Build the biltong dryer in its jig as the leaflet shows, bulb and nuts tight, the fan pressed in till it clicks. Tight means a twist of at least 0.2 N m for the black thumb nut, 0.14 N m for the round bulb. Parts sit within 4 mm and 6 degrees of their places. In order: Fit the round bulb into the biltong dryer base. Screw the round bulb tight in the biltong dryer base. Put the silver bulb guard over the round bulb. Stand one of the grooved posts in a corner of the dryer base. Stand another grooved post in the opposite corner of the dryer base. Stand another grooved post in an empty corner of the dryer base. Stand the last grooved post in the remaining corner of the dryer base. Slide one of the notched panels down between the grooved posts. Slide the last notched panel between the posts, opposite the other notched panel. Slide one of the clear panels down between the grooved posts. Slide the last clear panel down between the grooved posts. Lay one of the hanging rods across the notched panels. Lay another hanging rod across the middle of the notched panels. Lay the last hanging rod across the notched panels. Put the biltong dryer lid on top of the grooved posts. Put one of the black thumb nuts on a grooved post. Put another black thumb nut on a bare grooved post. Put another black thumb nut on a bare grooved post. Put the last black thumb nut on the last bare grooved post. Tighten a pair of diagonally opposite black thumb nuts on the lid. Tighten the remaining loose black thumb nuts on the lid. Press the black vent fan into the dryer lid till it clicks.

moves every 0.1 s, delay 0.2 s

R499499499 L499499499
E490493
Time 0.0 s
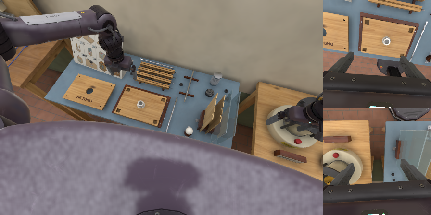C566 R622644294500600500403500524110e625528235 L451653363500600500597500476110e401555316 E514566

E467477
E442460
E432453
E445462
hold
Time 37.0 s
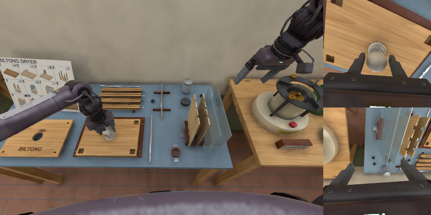C554 R579594349483598510403485481110e617529273 L431667335500600500593500536056e387576280 E496554

hold
L500499499500500500495
hold
hold
hold
hold
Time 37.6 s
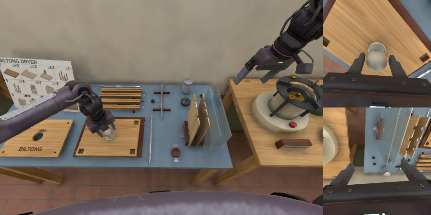C554 R579595349483598510403485481110e617529273 L431667335500600499581500559056e388577280 E496554

L499500499500500500495
hold
L500500499500500500495
L500499499
L500499499501500500495
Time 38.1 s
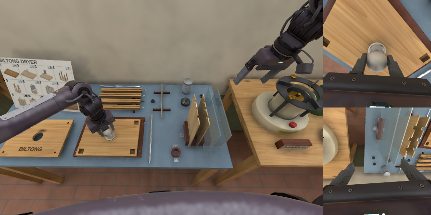C554 R579594349483598510403485481110e618529273 L430667335500600499581501559044e388577280 E496554

hold
hold
L500499499500504499500
L500499499500522499500
L500499499500541500500
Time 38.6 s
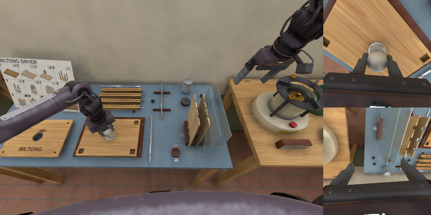C554 R579594349483598510403485481110e618529273 L430667335500600500582500557043e387577280 E496554

L500499499500550500500
L500500499500552499500e500491506
L500500499500552499500
L500499499500551499500
L500499499500551499500
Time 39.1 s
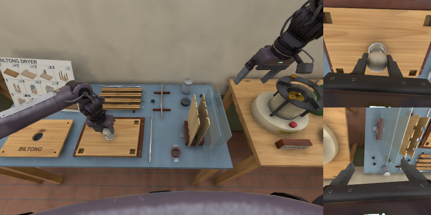C554 R579594349483598510403485481110e617529273 L430666336500600500596500472043e387573282 E496554

L500499499500552499500
L500499499500552500500
L500499499500551500500e503491507
L500499499499551500500
L500499499499552500500
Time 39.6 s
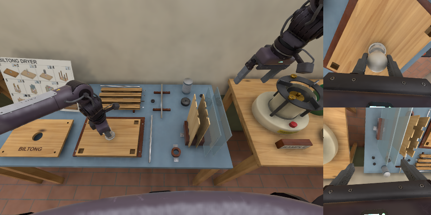C554 R579594349483598510403485481110e618529273 L431667335500600500531500405043e387569283 E496554

L500499499500552500500
L500499499499552500500
L500499499499552500500e504491507
L500499499500551500500
L500499499500551500500
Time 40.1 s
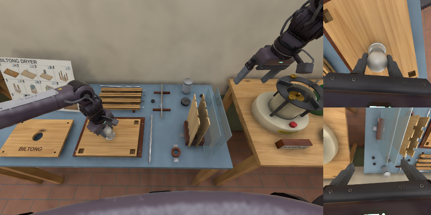C554 R579594349483598510403485481110e618529273 L431667335500600500445500416043e387566284 E496554

L500499499500552500500
L500499499500552500500e505489508
L500499500500552500500
L500499500500551500500
L500499500500551500500
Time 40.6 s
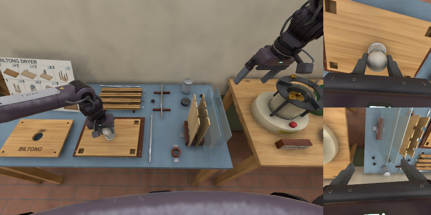C554 R579594349483598510403485481110e618529273 L431667335500600500400500509043e389560287 E496554

L500499500500552500500
L500499500500552500500
L500499500500552500500e508488509
L500499499500552500500
L500499498500553500500
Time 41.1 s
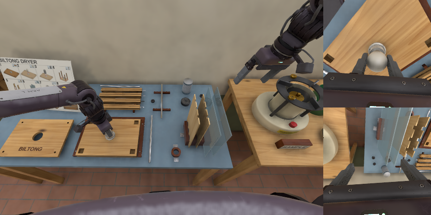C554 R579594349483598510403485481110e618529273 L431667336500600500451500587044e391554290 E496554

L500499499500554500500
L498499499500554500500
L498500500500549500500
L498500500500531500505
L499500500500512500500
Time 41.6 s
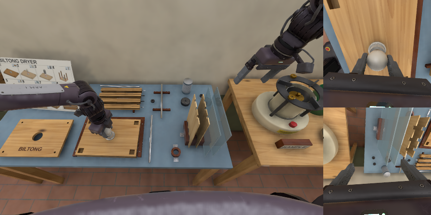C554 R579594349483598510403485481110e617529273 L431667335500600500535500594045e393549292 E496554

L499500500500504500505
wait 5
L499499500500501500515
hold
hold
hold
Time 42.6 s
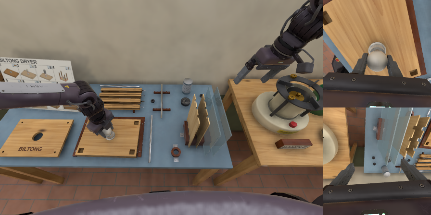C554 R579594349483598510403485481110e617529273 L431667335500600499552501586043e394548293 E496554

hold
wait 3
L500500499
L500498499
L500487499
L499475499
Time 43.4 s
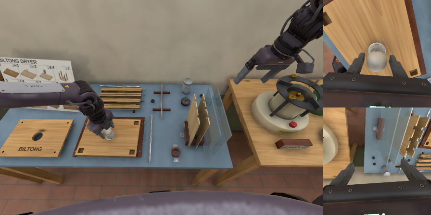C554 R579594349483598510403485481110e617529273 L431667335500600499552501585058e394548293 E496554

L499469498
L500467497e497481495
L502463495
L503459492
L504455489
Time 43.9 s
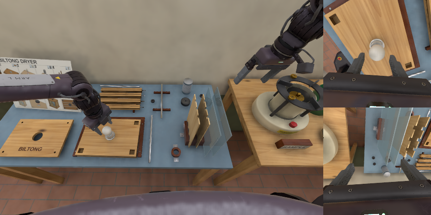C554 R579594349483598510403485481110e618529273 L431652335500600500552500585058e390538289 E496554

L505453487
L505452486
L505451486
L505452486
L506452487e499479487
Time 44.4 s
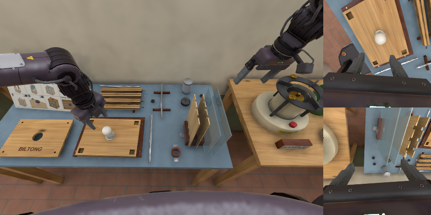C554 R579594349483598510403485481110e617529273 L433627329500600500552500585058e385527280 E496554

L506451487e503474487
L505452487e505471485
L505459488e507471485
L504468490e507477488
L502482494e504488495
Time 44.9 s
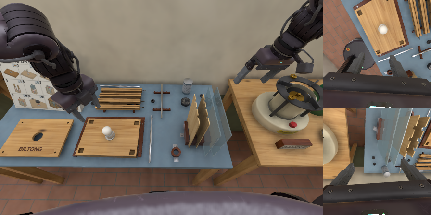C554 R579594349483598510403485481110e617529273 L436601322500600500552500585058e385513270 E496554

hold
hold
hold
hold
hold
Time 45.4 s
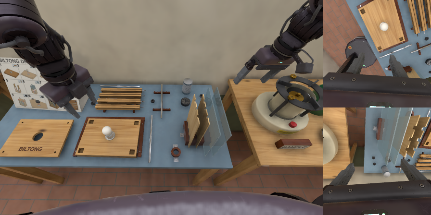C554 R579594349483598510403485481110e617529273 L437595321500600500552500585058e386511269 E496554

L499499498
L499499498
hold
hold
L499499499
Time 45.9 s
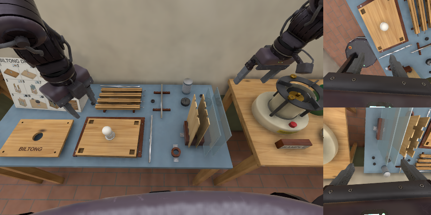C554 R579594349483598510403485481110e617529273 L437595320500600499552501585058e386511268 E496554

B504505503
B510513507
B516522513
B523531518
B528539522
B532544525
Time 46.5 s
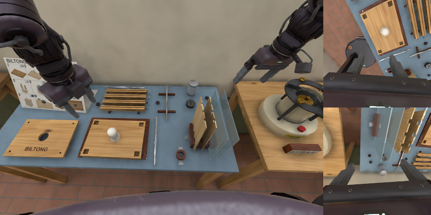C554 R578594350483598510403485481110e615529275 L436594321499600500552501585058e384511269 E496554

B535549528
B538552529
B538553530
B537552530
B536549529
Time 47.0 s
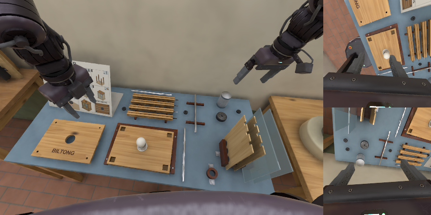C554 R579594349483598510403485481110e620529270 L437594320500600500552501585058e389511268 E496554

B533546526
B529540523
B524533519
B519525515
B513517510
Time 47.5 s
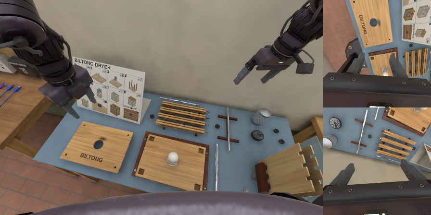C554 R580594349484598510403486481110e621529270 L438595320500600499552501585058e389511267 E496554

B506508504
hold
hold
hold
hold
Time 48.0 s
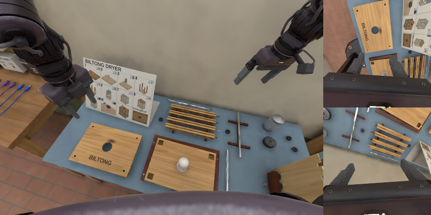C554 R579594349483598510403485481110e618529273 L437594320500600500552500585058e386511268 E496554

hold
hold
hold
hold
hold
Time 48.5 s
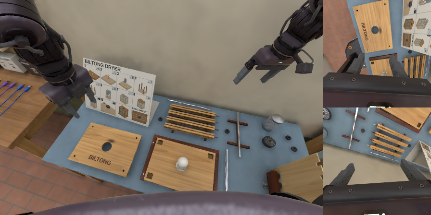C554 R579594349483598510403485481110e618529273 L437595320500600499552501585058e386511268 E496554

R509507498500493498500
R518515497499486495500
R522518497498483494500
R523518497498482494500
R523518497499483494500e497499505
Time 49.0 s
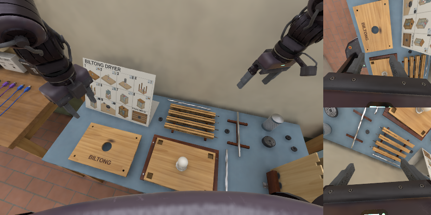C554 R584599349487599507406489468110e617530274 L437595321500600500552501585058e386511269 E496554

R523518496499483494500e497499505
R523518497499482494500e496499506
R523518497499482493475
R523518498499483493500
R524518498499483494500
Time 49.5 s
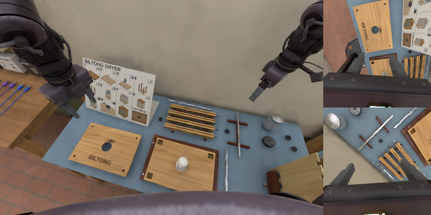C554 R599610347498600500424498436110e616530276 L437594320500600500552501585058e386511268 E496554

R524518498498482494500
R524518499499482494500
R523518499499483494500
R524517500499483493500
R524517500499482493500
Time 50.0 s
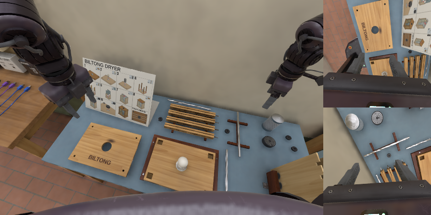C554 R611620347508600498446503416085e616532277 L437594320500600500552501585058e386511268 E496554

R524518500499482494500
R524518499499483494500e502513502
R524518499499483494500e503517502
R525518499499482494500e504518499
R525517500499482493500e503516499
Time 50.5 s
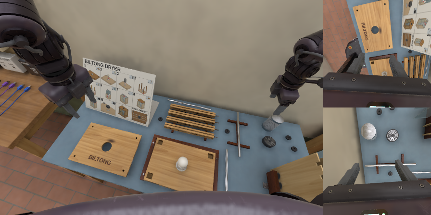C554 R625630347520598500478504403085e616536278 L437594320500600500552501585058e386511268 E496554

R524517500499482493500e503517499
R524518500499483494500e503516498
R525522500499483494500e502515499
R525526501499485495500e500516502
R520529501499490497500e496516507 Le502501503
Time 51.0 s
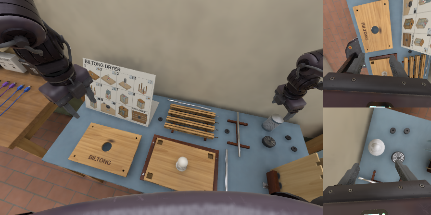C554 R639641348530595505512502401085e619545276 L437595320500600500552501585058e386511268 E496554

R513527502500496498500
R505516501
hold
hold
hold
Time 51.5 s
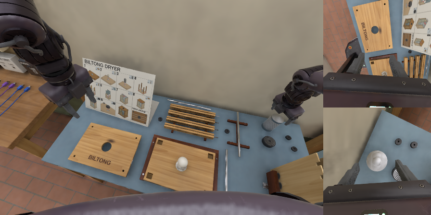C554 R647654349533594508524500403085e617552278 L437594320500600499552501585058e385511268 E496554

hold
hold
R499499500
R499498501
hold
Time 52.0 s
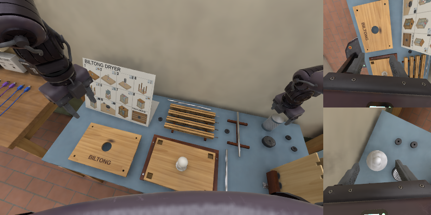C554 R647654349533594508524500403085e617552278 L437594320500600499552501585058e386511268 E496554

hold
hold
R501505498
R502512498
R503515499500499500500
R504515501
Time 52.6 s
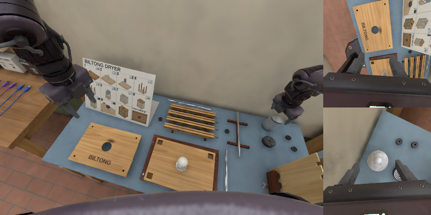C554 R647656349533594508524500403085e617553280 L437594320500600500552501585058e386511269 E496554

R504514501
R504512500
R502507500
hold
hold
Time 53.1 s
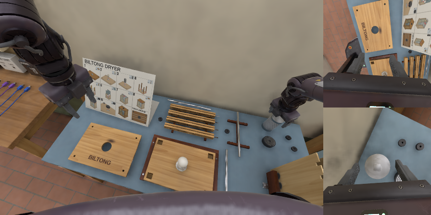C554 R650664350533594508525500403085e614557283 L437594320500600499552501585058e386511268 E496554

R499498498501500500494
hold
hold
hold
R499499499
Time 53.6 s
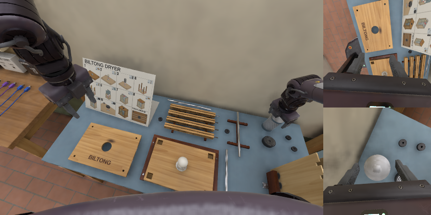C554 R650664350533594509525501403085e615557282 L437594320500600500552501585058e386511268 E496554

R499499499500500500494
hold
R499498499500500500494
hold
R499498499500500500494
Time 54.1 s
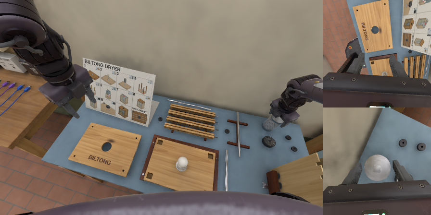C554 R650664350533594509525501403067e615557282 L437594320500600499552501585058e386511268 E496554

hold
R500499499500500500494
hold
R499499498500500499494
hold
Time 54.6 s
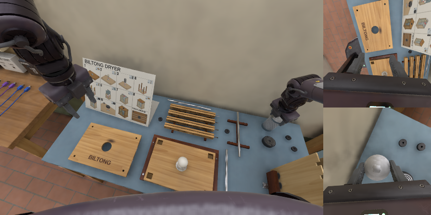C554 R650664350533594509525500403057e615557283 L437594320500600499552501585058e386511268 E496554

hold
hold
hold
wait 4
R499488498
R496476498500500501500
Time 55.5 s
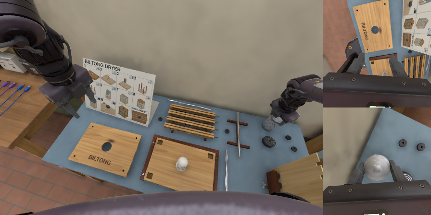C554 R650664350533594509525500403057e615557282 L437594320500600499552501585058e386511268 E496554

R484470500501501503500
R471471500501502504500
R459471502502503506500
R451472502502504508500
R448473501502504508500e501490499 Le502500503
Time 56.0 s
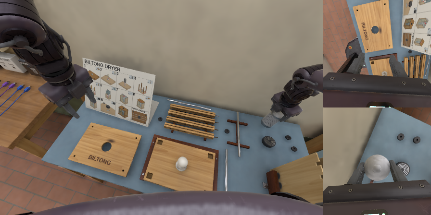C554 R641652350529595510523503403057e618552278 L437594320500600499552501585058e385511268 E496554

R447475499501503508500
R447478496500504508500
R445482494500504508500
R444486492499504507500
R443489490499504506500
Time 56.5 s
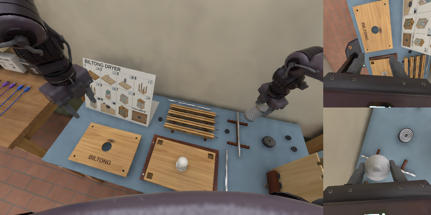C554 R610638350514598511514509401057e620547275 L437594320500600499552501585058e386511268 E496554

R443491487498505506500e493497512
R445494483497505506500e492494513
R446496481497505505500
R446497478496504503500e487495519
R448499476495505502500e484489522
